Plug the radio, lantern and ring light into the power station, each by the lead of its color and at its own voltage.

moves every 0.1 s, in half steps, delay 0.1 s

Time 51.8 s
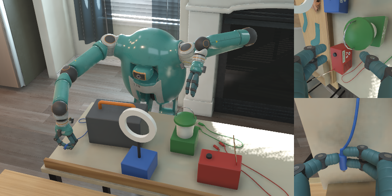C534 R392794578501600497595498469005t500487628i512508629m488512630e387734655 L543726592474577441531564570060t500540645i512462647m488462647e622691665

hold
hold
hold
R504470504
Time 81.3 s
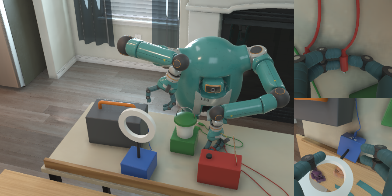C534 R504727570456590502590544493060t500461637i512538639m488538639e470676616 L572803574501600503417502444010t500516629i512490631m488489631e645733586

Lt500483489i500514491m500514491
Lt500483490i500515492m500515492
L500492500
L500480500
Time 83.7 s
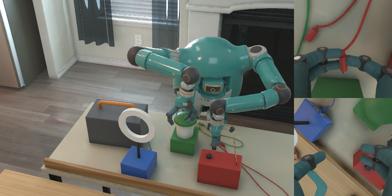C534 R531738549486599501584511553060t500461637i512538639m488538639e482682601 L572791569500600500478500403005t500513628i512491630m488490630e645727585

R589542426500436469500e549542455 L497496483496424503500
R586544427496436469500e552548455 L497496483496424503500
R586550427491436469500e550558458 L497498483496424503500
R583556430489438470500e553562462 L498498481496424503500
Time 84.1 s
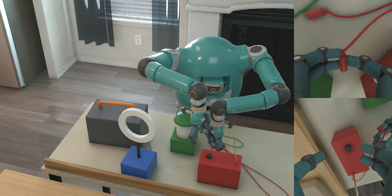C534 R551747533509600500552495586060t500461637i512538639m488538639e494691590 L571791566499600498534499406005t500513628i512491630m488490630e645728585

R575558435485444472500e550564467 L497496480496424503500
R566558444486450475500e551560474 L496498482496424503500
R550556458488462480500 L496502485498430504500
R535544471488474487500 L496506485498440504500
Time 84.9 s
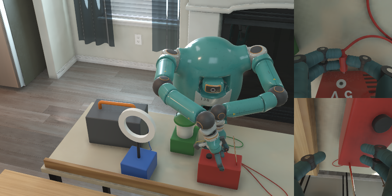C534 R571766517534594499504500600060t500461637i512538639m488538639e510711581 L570793559498600495594500465005t500513628i512491630m488490630e642731585

L499508497
hold
hold
hold
hold
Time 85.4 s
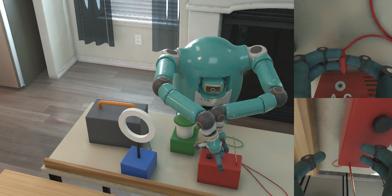C534 R571766517534594498504500600060t500461637i512538639m488538639e510711581 L570794558498600495594500466005t500513628i512491630m488490630e642732585

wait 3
L493500487501500498500
R498504499 L488500476503502499500
R498512499 L483498471503504499500
R500520500 L483498471
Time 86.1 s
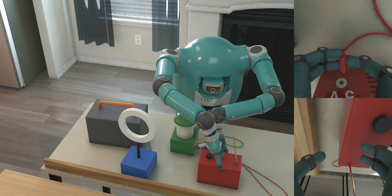C534 R570766517534594498505500600060t500461637i512538639m488538639e510711581 L568795555498600496594500465005t500513628i512491630m488490630e639732585

R502520501 L487498478
R500518500 L493500483
R500518500 L496500485
R498524499 L496500485
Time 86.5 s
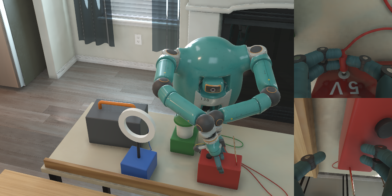C534 R571769517534594498505500600060t500461637i512538638m488538639e510713581 L565794551499600497593500464005t500513628i512491630m488490630e634731585

R499528497 L495500484
R497530496i500501503 L495500484
R497530496i500502504 L496498482
Ri500503505 L495498479t500482489i500516491m500517490
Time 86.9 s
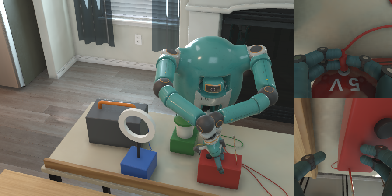C534 R571770517535594499504499600059t500461637i512536635m488538639e511714581 L565794549499600497593500464005t500513628i512491630m488490631e632731586

Ri500504506 L494498477
Ri500505507 L495498475
Ri500507507
Ri500509508
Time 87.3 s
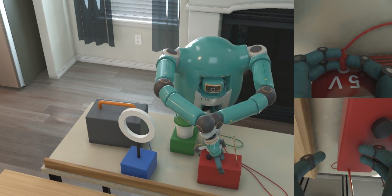C534 R571770517534594500504499600058t500460637i512533635m488538639e511714581 L564794547499600497593500464005t500512628i512490631m488490631e629731586

Ri500511508
Ri500513508
Ri500514508 L500498491
Ri500516507
Ri500517507 L501498494
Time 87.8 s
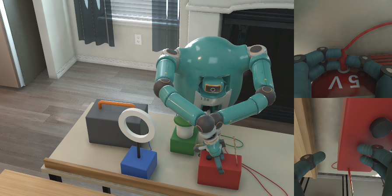C534 R571769517534594499504499600057t500460637i512532637m488538639e511714580 L564794546499600497593500464005t500512628i512490631m488490631e629731586

Ri500519507 L503498499
Ri500520507 L504498504
Ri500520506 Lt500482487i500517489m500518489
Ri500520505 L503500504
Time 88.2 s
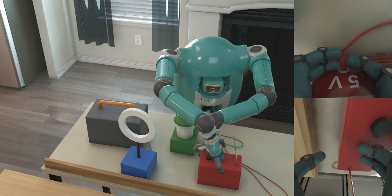C534 R571769517535594500504499600058t500460637i512534638m488538639e511714580 L564794546499600496593500464005t500512629i512491631m488490631e630731586

Ri500520505
Ri500520505
Ri500520505
Ri500520505
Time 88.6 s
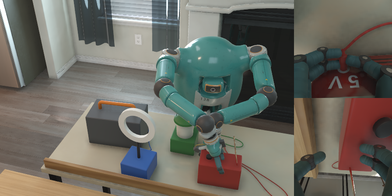C534 R571769517535594500505499600059t500461637i512536638m488538639e511714580 L564794547499600496593500464005t500512629i512491631m488490631e630731586

hold
R497534501
hold
Rt500503497i500503497m500495493 L500498496501500498500t500483488i500516490m500517489
Rt500513492i500490494m500488492 Lt500489493i500510494m500511493
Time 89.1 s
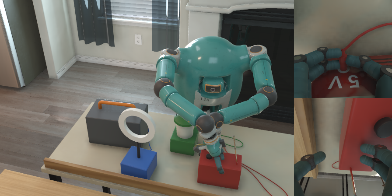C534 R571769517535594500504499600060t500461637i512537638m488538639e511714580 L564794547499600497593500464005t500512629i512491631m488490631e631731586

Ri500489494 Lt500501499i500498498m500499498
R495524497496500500500i500487497m500490497 L500500496t500508502i500490500m500491499
R493520492i500487499 Lt500509502i500489500m500490499
Ri500487501m500495500 Lt500509502i500489500m500491500
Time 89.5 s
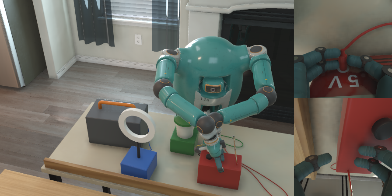C534 R571771518535594500504498600039t500473629i512532630m488525631e511714581 L564794547499600497593499464013t500516629i512486630m488485630e630731586

Rt500502501i500489501m500496500 Lt500504500i500495500m500496500
Rt500504501i500495501m500497500 Lt500501499i500499500m500499500
Rt500505501i500495501 Lt500499499
Rt500504500
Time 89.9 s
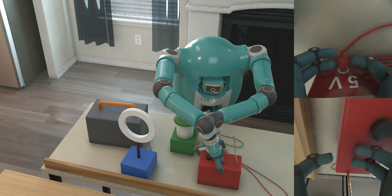C534 R571771518535594499504499600031t500476630i512527630m488521631e510714581 L564794547499600497593499464026t500522630i512479630m488479630e630731586

Li500501500
hold
hold
hold
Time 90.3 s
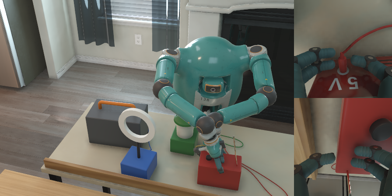C534 R571771517535594499504500600027t500479630i512526629m488520631e510715581 L564794547499600497593499464025t500521629i512480631m488479630e630731586

Rt500498500i500501502
Rt500503498i500498501m500496499
Rt500509495i500493499m500491496
Rt500515492i500488497m500487494
